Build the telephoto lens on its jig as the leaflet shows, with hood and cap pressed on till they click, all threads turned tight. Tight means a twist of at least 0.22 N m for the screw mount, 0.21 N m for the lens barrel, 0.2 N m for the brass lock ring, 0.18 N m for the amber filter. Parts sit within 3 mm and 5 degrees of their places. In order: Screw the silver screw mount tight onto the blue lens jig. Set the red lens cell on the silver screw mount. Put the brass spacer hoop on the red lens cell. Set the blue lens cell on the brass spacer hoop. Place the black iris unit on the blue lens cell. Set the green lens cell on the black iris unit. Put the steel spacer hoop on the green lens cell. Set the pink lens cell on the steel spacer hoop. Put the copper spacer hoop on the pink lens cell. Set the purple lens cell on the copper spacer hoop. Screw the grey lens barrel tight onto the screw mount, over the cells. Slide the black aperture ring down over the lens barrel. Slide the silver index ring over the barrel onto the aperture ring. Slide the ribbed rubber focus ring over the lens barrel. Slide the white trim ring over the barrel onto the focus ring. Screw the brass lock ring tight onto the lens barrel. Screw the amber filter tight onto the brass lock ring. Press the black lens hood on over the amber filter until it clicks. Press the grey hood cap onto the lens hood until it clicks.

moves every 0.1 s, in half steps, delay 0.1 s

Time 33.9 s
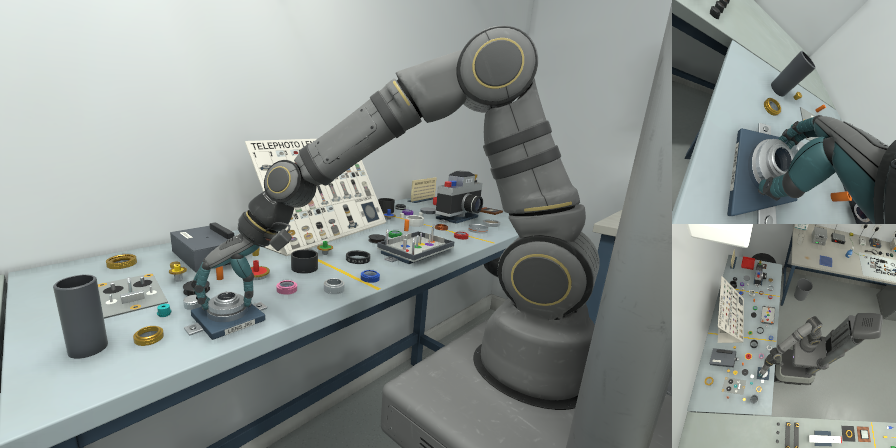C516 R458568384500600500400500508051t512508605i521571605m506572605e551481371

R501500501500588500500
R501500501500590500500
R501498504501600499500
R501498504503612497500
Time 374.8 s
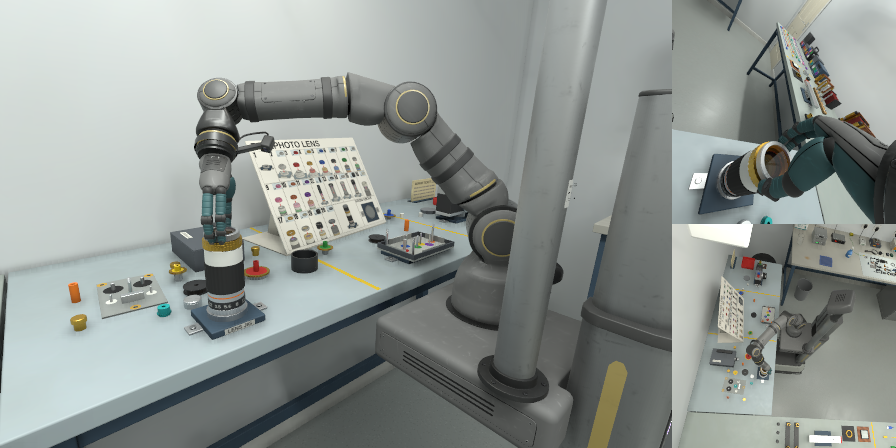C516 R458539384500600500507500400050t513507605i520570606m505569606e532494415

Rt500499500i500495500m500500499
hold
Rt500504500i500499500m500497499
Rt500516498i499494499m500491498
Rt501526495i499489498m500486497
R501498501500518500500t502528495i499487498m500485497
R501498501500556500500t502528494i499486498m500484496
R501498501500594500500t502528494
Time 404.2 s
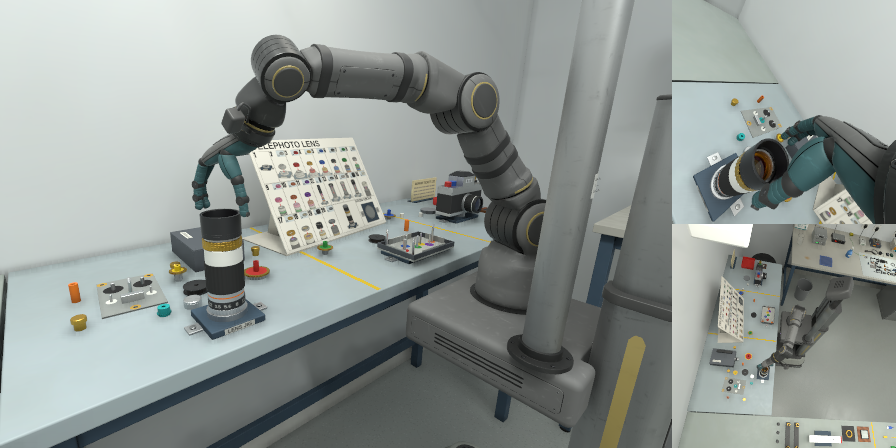C516 R459529386499600499414500551076t512495604i520583605m505584605e554490409

R549516626500536500500
R552520631500538500500
R554522634500538500500
R554522634501538499500
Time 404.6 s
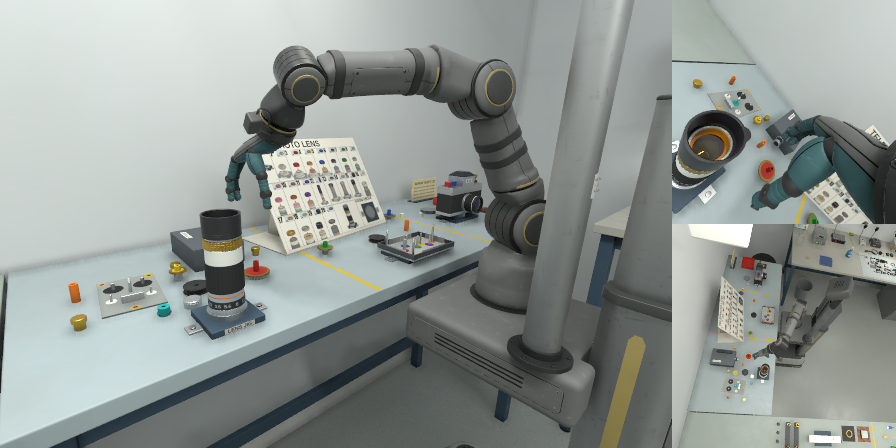C516 R468531407499600499427500568076t512495604i520583605m505584605e566483416

R556522636500540497500
R556520633500540497500
R557520634500540500500
R559520633500538500500
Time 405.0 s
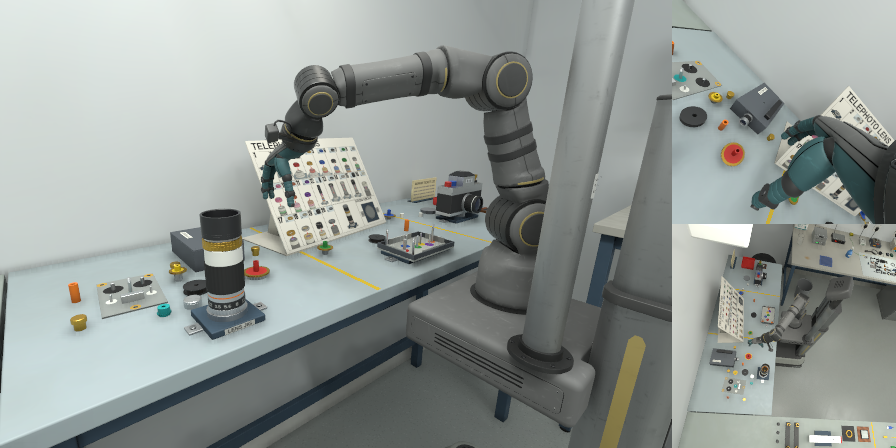C516 R476534426499600499442500581076t512495604i520583605m505584605e571481419

R560520632500538500500
R562520630500538500500
R565518631501538499500
R566518629501538499500
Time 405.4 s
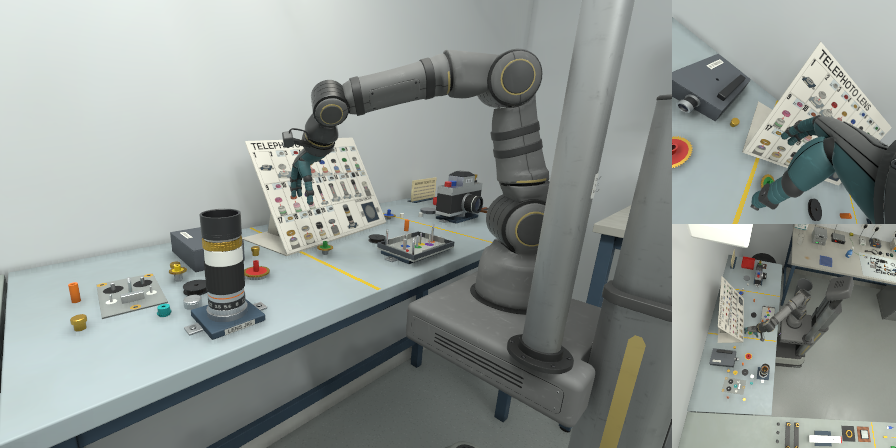C516 R487538451499600499464500593076t512495604i520583605m505584605e577479422

R567516628501540499500
R572514627500540500500
R576512625500538500500
R579512623500538500500
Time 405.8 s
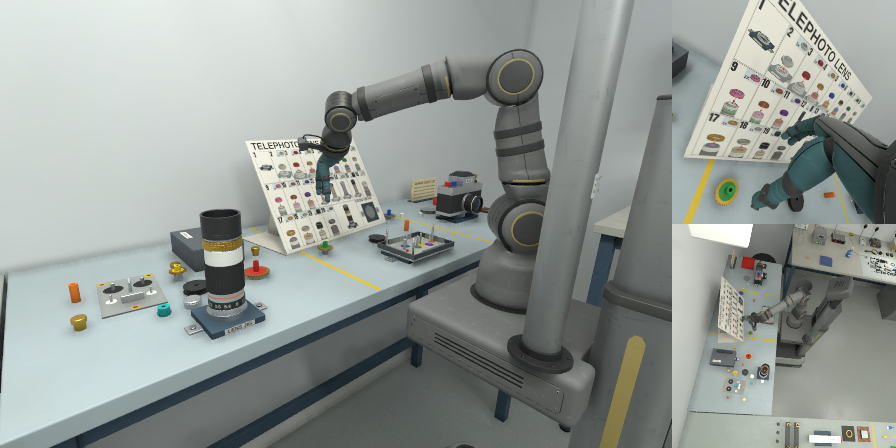C516 R498541472499600500485500599076t512495604i520583605m505584605e579479424

R581512621500536500500
R583512619500536500500
R588510615501534499500
R591510612501532499500
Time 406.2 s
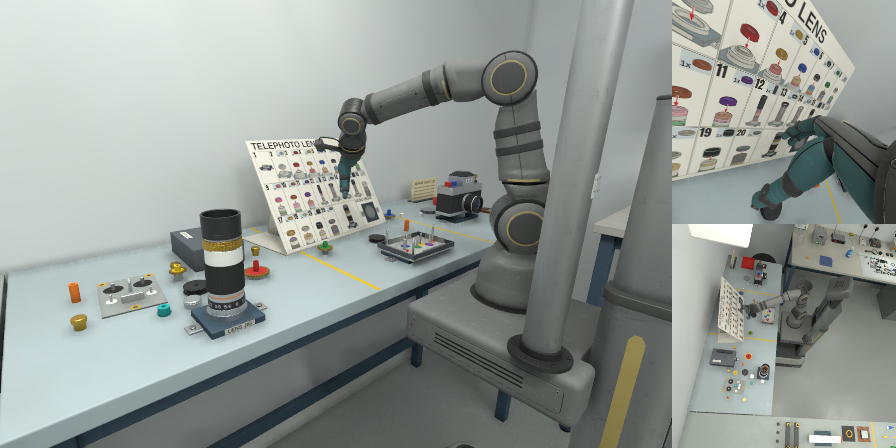C516 R511543492499600500507500600076t512495604i520583605m505584605e579479427

R594510612501530499500
R595512611500526500500
R597514609500524500500
R598518605500522500500
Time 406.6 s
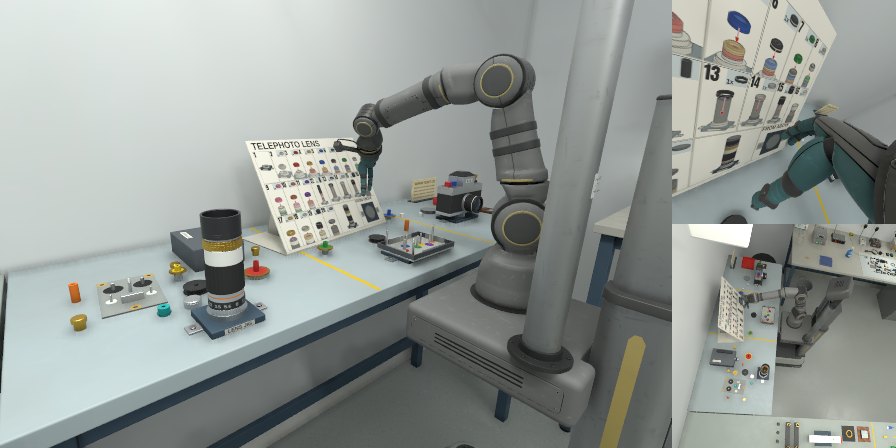C516 R525544508499600500522500598076t512495604i520583605m505584605e578479430

R598518605501520499500
R598520605501518499500
R598524605501516499500
R597526604500516500500
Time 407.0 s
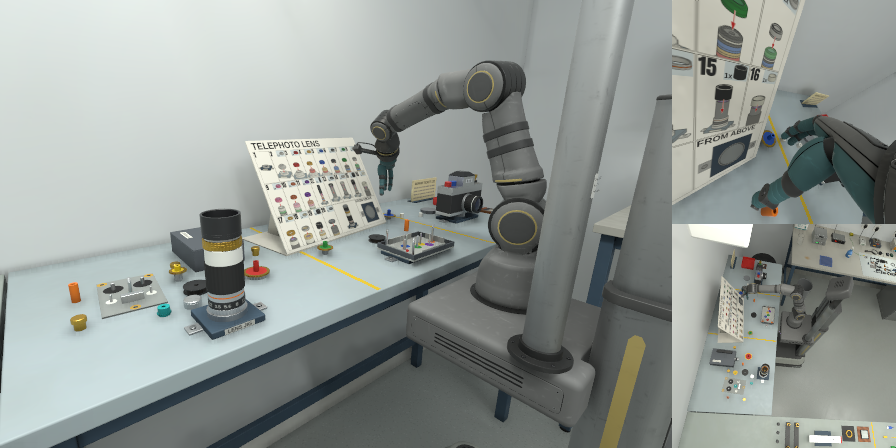C516 R543548528500600500534500594076t512495604i520583605m505584605e575482438

R597526604500514500500
R595528605500512500500
R595530605501512499500
R595532605503510500500
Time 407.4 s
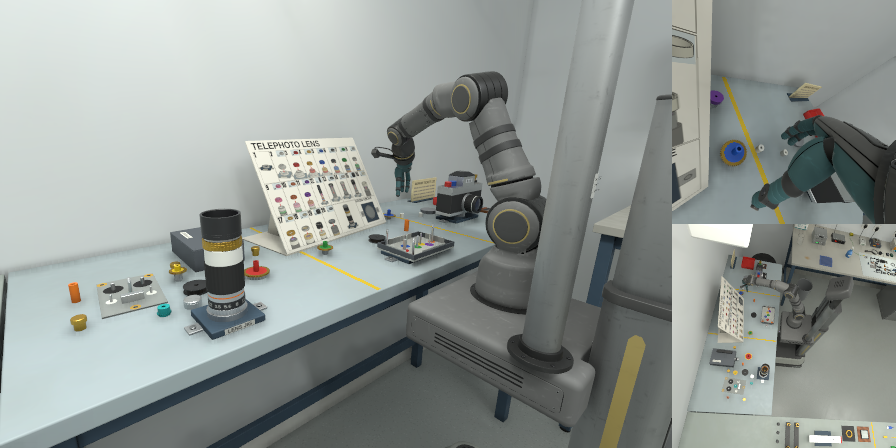C516 R557552543500600499541501591076t512495604i520583605m505584605e573485446

R595534605503510500500
R594534604501508501500
R591534601500508500500
R582534590500508500500
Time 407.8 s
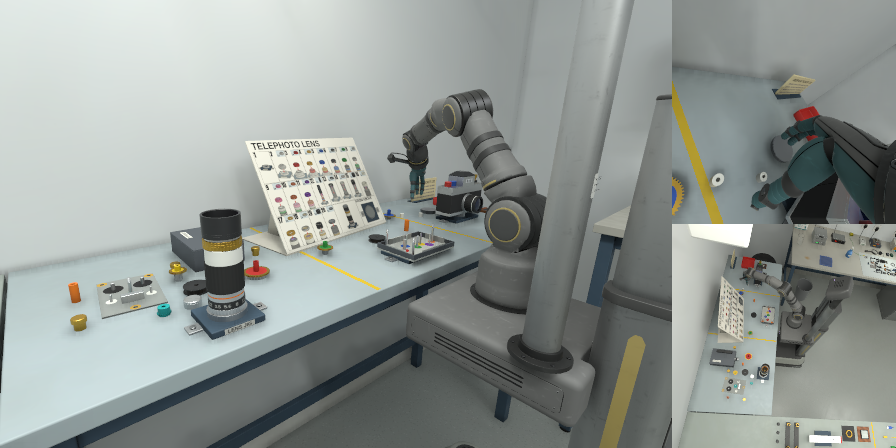C516 R573557560500600500546500589076t512495604i520583605m505584605e573494460

R570532577
R546524550
R523512525503502500500
R507504507
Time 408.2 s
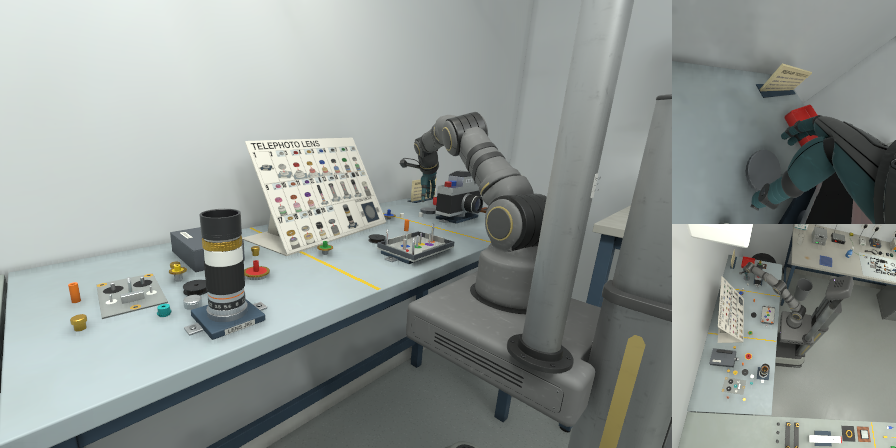C516 R585563574500600499549501587076t512495604i520583605m505584605e578505472

hold
hold
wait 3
R497498500
hold
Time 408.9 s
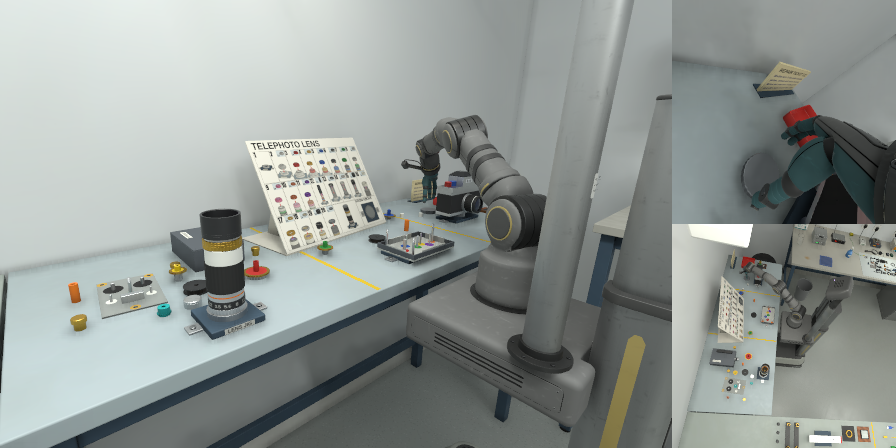C516 R586563575500600500550500587076t512495604i520583605m505584605e578505473

hold
hold
R505522493
R510542488
R510550488
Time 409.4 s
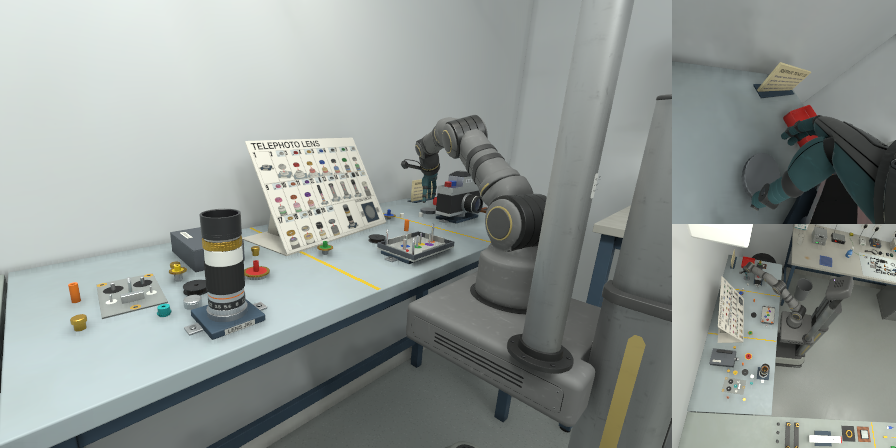C516 R586564575500600500550500587076t512495604i520583605m505584605e578505473

R505542493
R500530497
R500522500
hold
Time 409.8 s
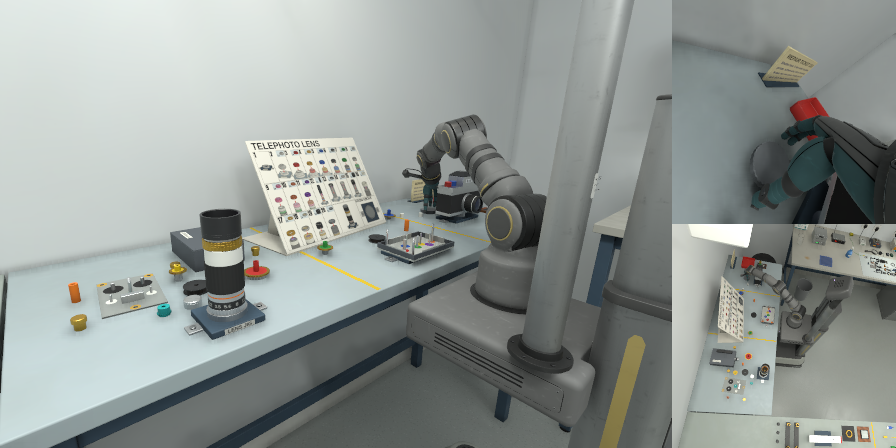C516 R587571573500600500550500587076t512495604i520583605m505584605e577505472

hold
hold
R500500500
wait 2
Rt500506500i500494500m500494500
hold
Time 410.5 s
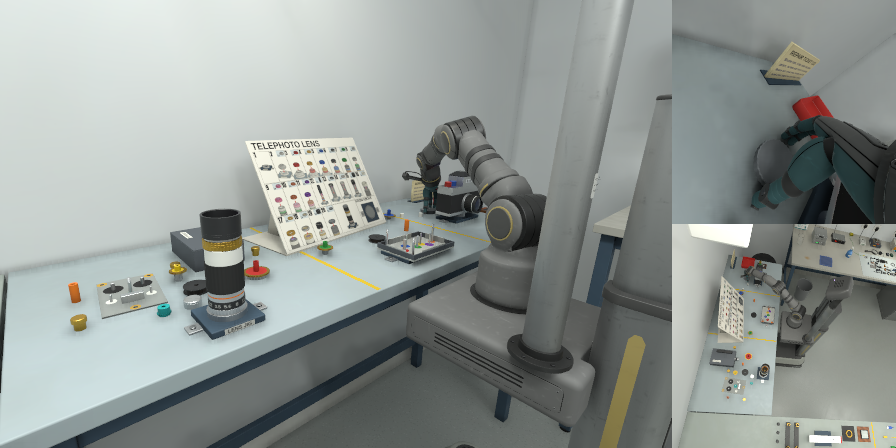C516 R587573573500600500550500587076t512495604i520583605m505584605e577506473

Ri500494500m500494500
Rt500505500i500494500m500495500
Rt500505500i500494500m500495500
Rt500506500i500494500m500495500
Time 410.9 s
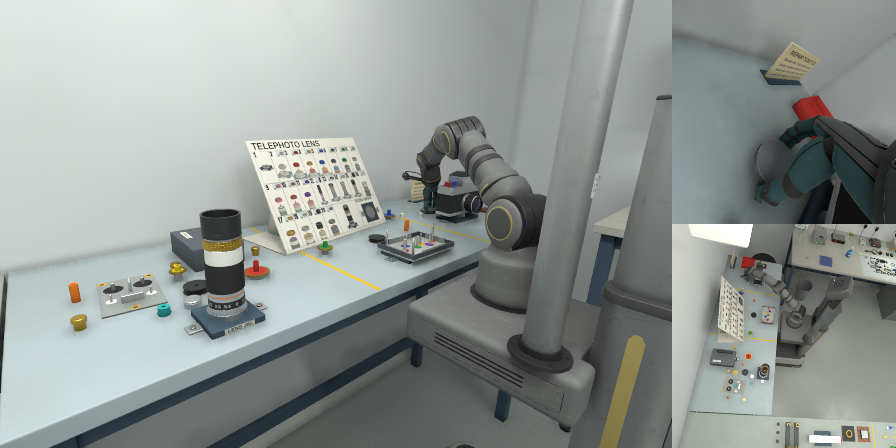C516 R587573573500600500550500587061t513502604i520574605m505576605e577506473

Rt500505500i500494500m500495500
Rt501500500i500499500m500495500
Rt500501500m501500500
Rt501520499i499491500m500493499
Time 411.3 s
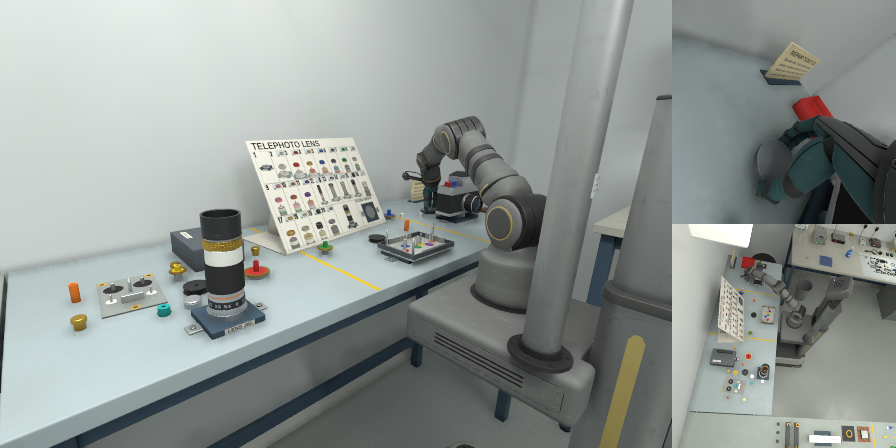C516 R587573573500600500550500587056t512504604i520571605m505572605e577506473

Rt502538493i499482498m500485497
Rt504549485i498475496m499478494
R500486500m500477494
R499464499499498499500t505547483i497473494m500476493
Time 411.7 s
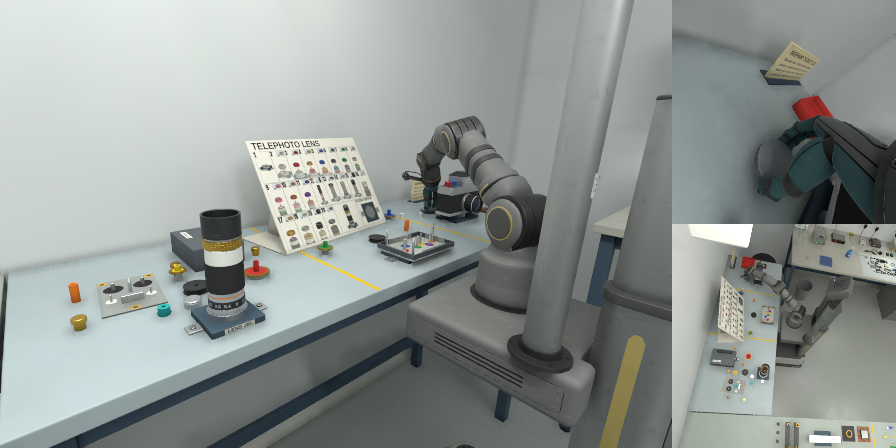C516 R587573573500600500550500587052t512507605i521571605m505572605e577506473

R486442488499494499500
R465430470500488500500
R440428449500480500500
R423430433500476500500
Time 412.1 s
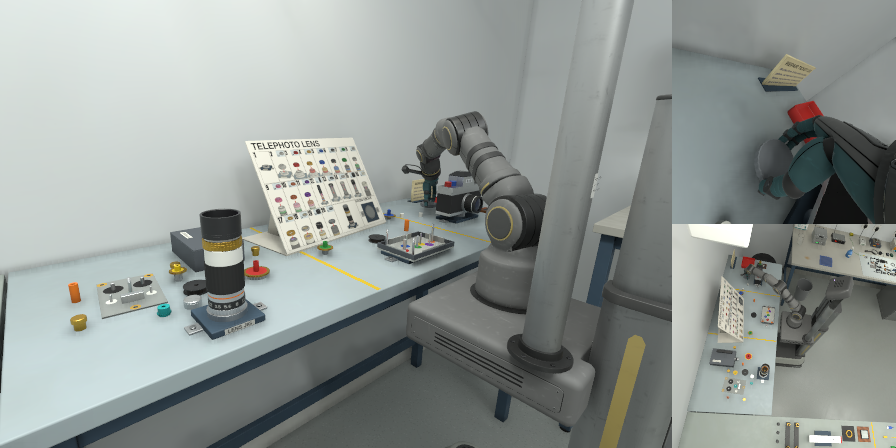C516 R585566571500600500547500588051t512507605i520571605m506571605e577502470

R412434421500474500500
R405440416500474500500
R402444413499474501500
R402448413497474500500
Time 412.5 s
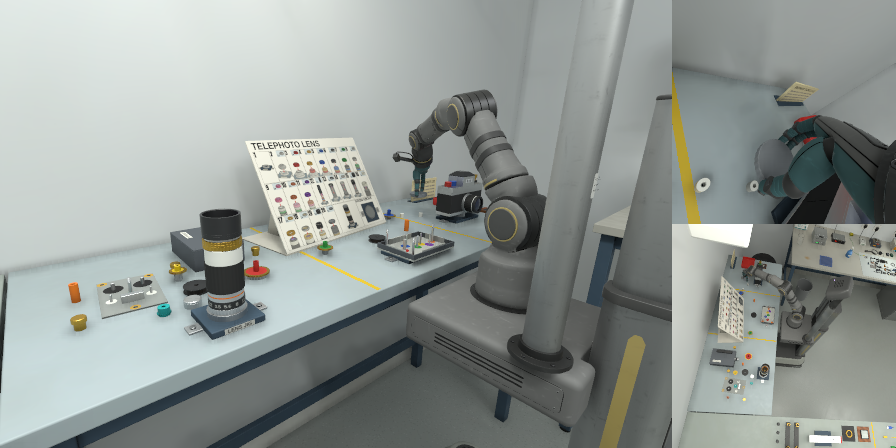C516 R569553558500600501533499595051t512507605i520571605m506571605e575489454

R402452413497476500500
R402454410499476499500
R402456410500476500500
R402456410500474500500
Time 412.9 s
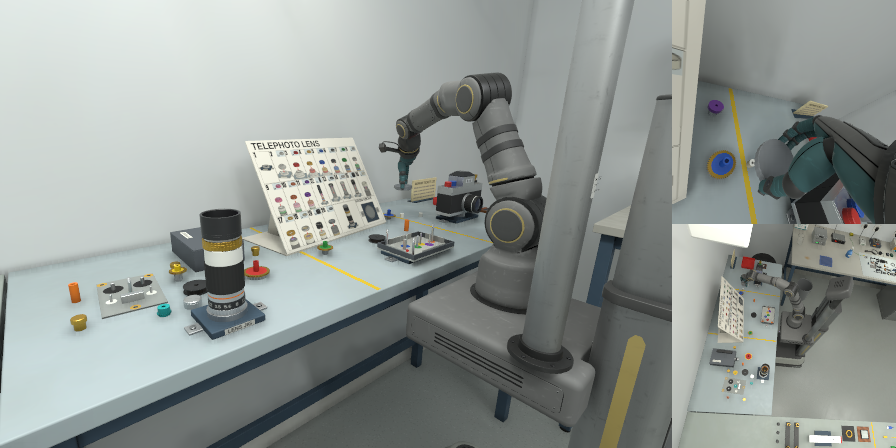C516 R555546545500600500521500598051t512507605i520571605m506571605e576484445

R401458409499476501500
R401458409497476500500
R402460408497476500500
R402460408500476500500
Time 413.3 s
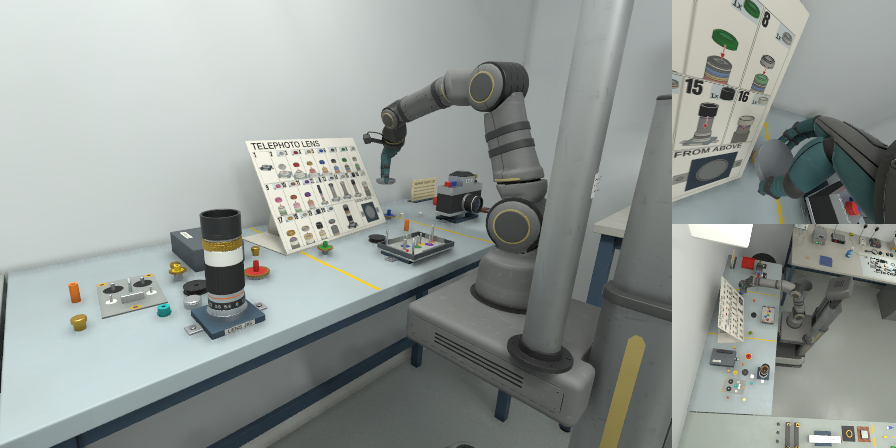C516 R536538528500600500505500600051t512507605i520571605m506571605e579480434

R403464405499476501500
R404466403500476500500
R406468402499478501500
R407472401500478500500
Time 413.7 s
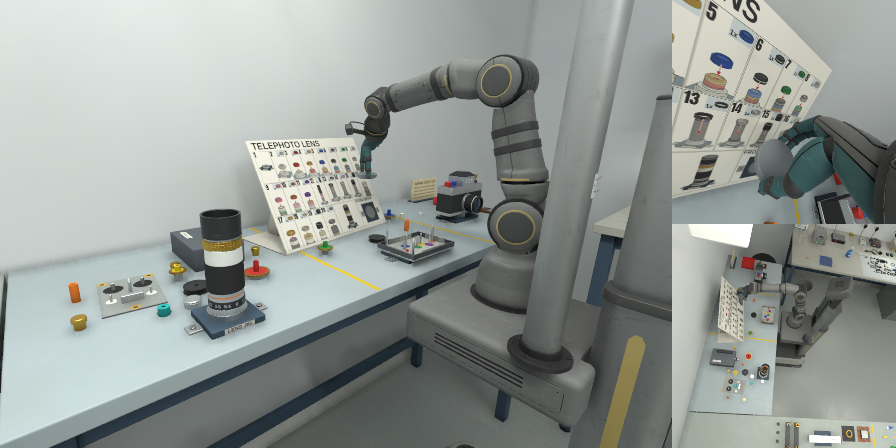C516 R520532511500600500491500600051t512507605i520571605m506571605e581479430

R409474397499478501500
R412478394500478500500
R416482390499476499500
R423486386499474499500
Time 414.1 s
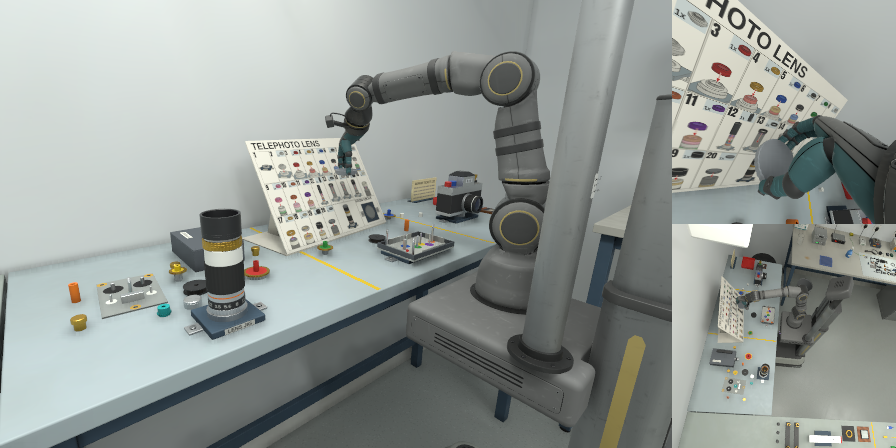C516 R505528494500600501478499598051t512507605i520571605m506571605e580479427

R428490382499472501500
R432492378499472501500
R438494375499468501500
R442496374500466500500
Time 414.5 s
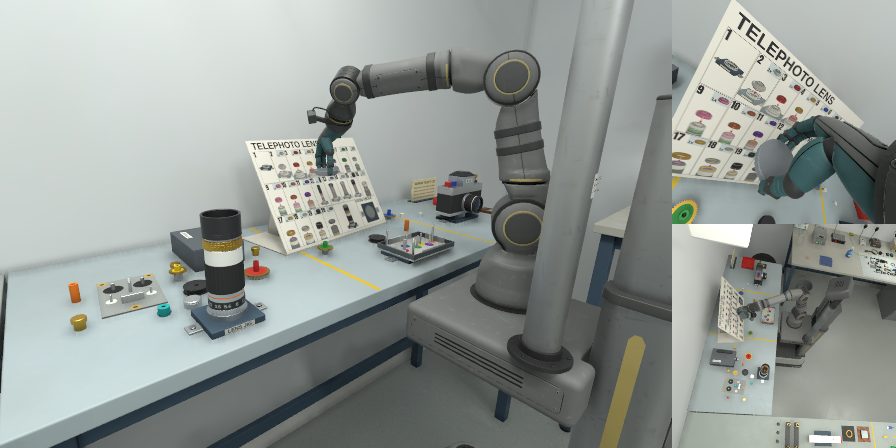C516 R493526474500600500463500593051t512507605i520571605m506571605e579479425

R447496373500464500500
R448496371500462500500
R450494370497460500500
R450494370497458500500
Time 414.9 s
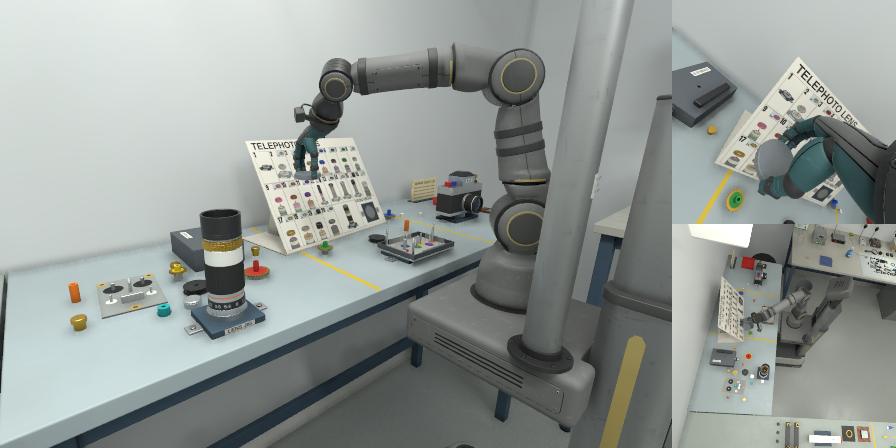C516 R484526455500600501447500585051t512507605i520571605m506571605e579479423

R451494369499456501500
R452494370499456501500
R452494370500456500500
R452494370500456500500
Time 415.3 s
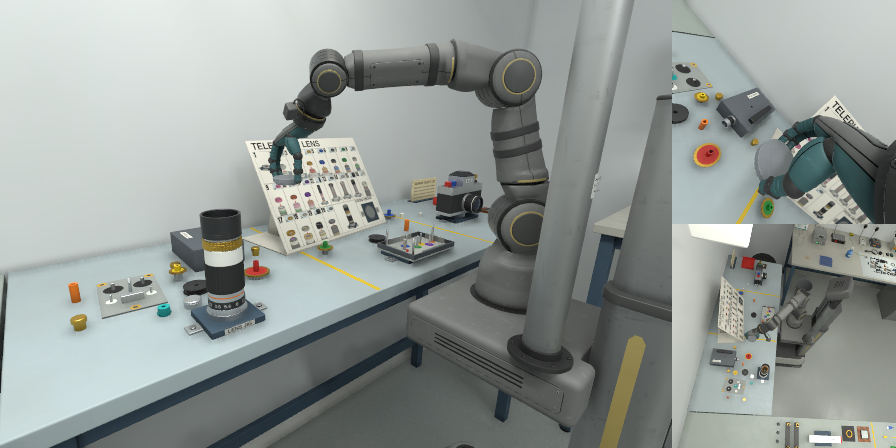C516 R476525433500600500428500569051t512507605i520571605m506571605e575479421

R452494370500454500500
R454492369499454501500
R455492370499454501500
R455492370499454501500
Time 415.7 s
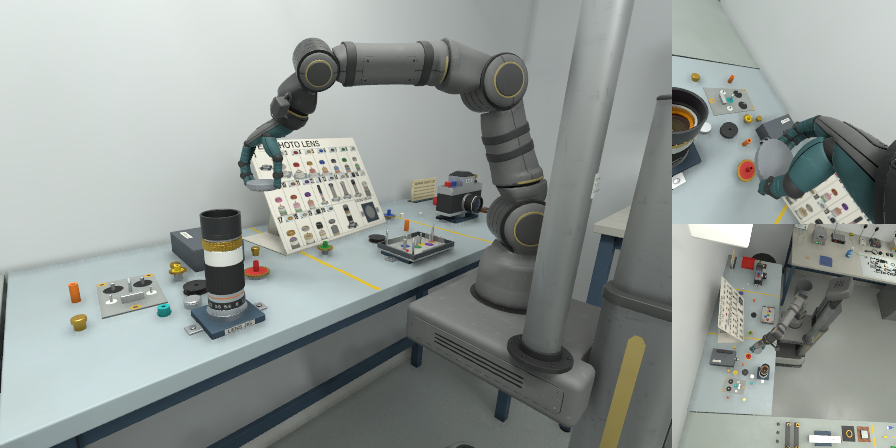C516 R468524411501600501412500548051t512507605i520571605m506571605e568481419

R458496379499456501500t506546483m499476493
R463498391499460501500
R473498419499470501500
R485498454
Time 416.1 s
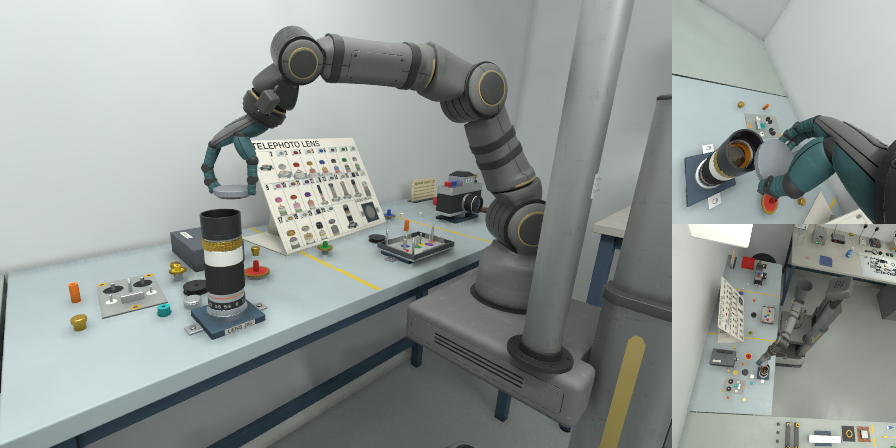C516 R461523390500600500403500525051t514507605i520571605m505571605e559486416

R495498483500492500500
hold
hold
hold
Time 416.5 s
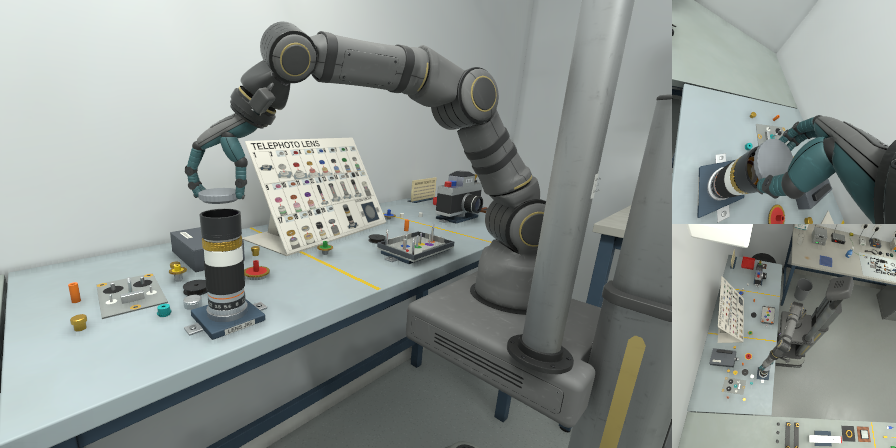C516 R459523384500600500401500517051t515507605i520571605m504571605e556488414

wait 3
R501498504t502547483
hold
hold
R501510504499500501500
R501522504
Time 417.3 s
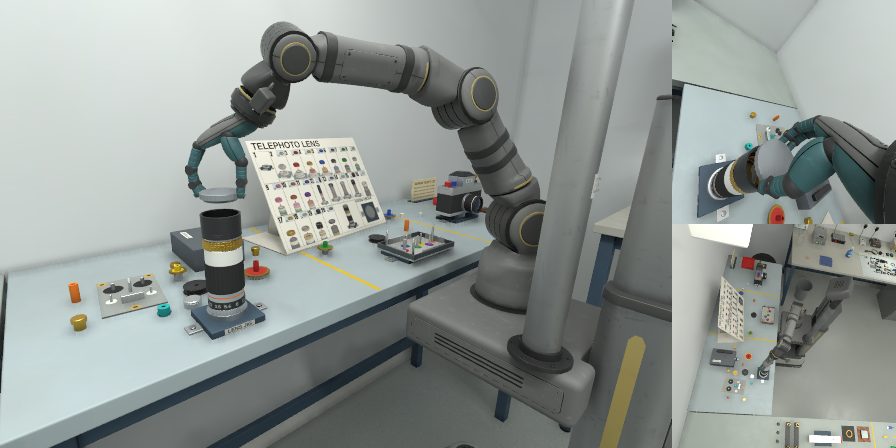C516 R459523384500600500401500517051t513507605i520571605m504571605e556488415

R501526504
R500524503
R500520503
R501518501
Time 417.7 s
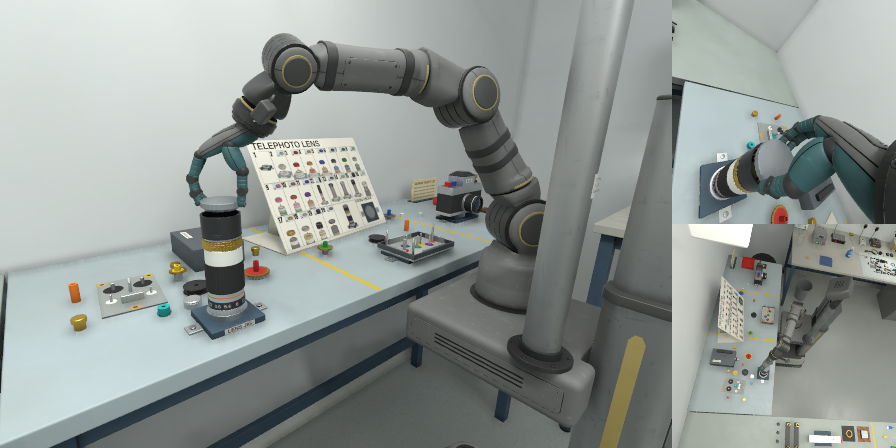C516 R459527384500600500401500517051t513507605i520571605m504571605e557487415

hold
hold
hold
R501508504
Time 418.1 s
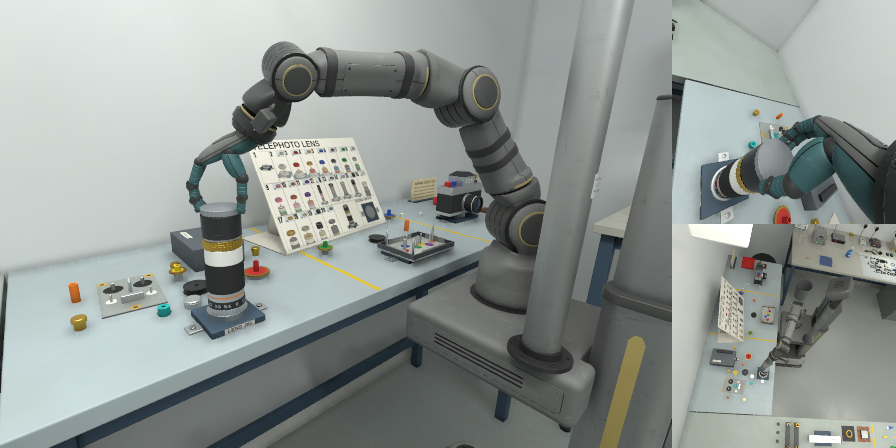C516 R459529384499600500401499517051t513508605i520571605m504571605e557487415

R501512504
R501518504499500499500
R501522504
R501526504
R501530504
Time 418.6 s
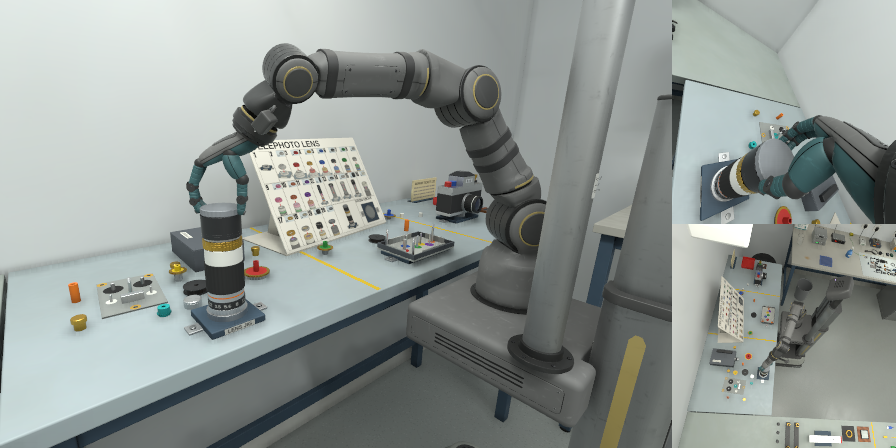C516 R458529384499600499401499517051t513507605i520571605m504571605e557487415

R503528503
hold
hold
R501518504
R501508504
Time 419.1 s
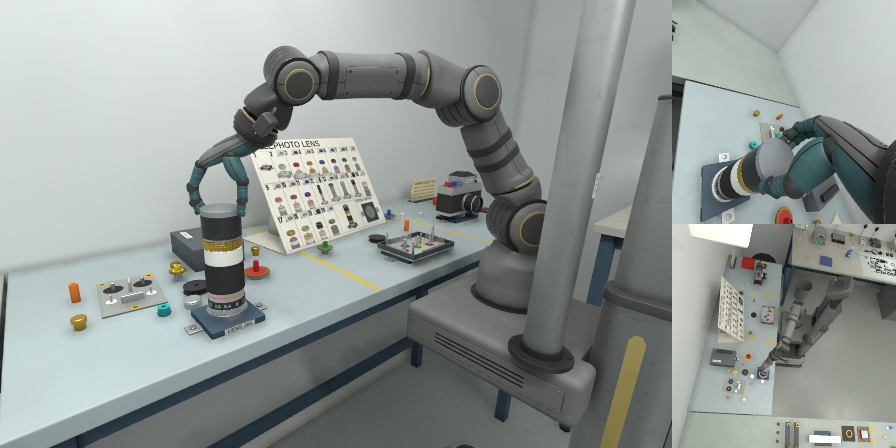C516 R459530384498600499401498517051t513508604i520571605m505572605e557487415

R501500504
R501492504
R503492503
R503492503
